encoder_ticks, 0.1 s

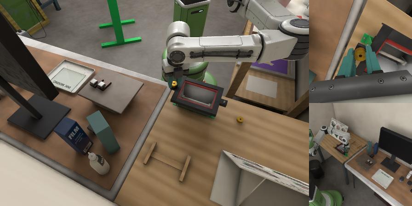R joints 12 97 93 105 -96 -85 -108, 512 -397 130, 0 0 -100, 14 99 0, 25. Torso joints 311. Base. Camera 957 -636 692, -55 18 -81, 35 94 -3
2189,3155,3106,3239,954,1076,816,25,311,0,0,2048

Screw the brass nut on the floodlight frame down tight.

2189,3143,3096,3236,963,1065,1139,0,312,0,0,2048
